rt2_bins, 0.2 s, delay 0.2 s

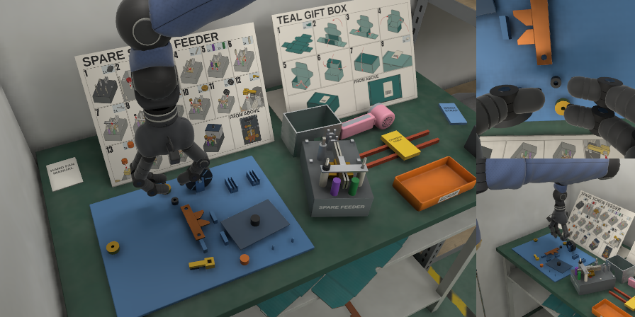R 803 -131 76, -1 -1 -100, 44 90 -1, 19, tips 0 -22 159, 15 20 160, -15 20 160. Base. Camera 268 198 734, 52 -51 -69, -69 -72 0

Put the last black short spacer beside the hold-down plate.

0 128 128 122 128 128 128 223 128 128 128 128 128 128 128 128 128 128 128 128
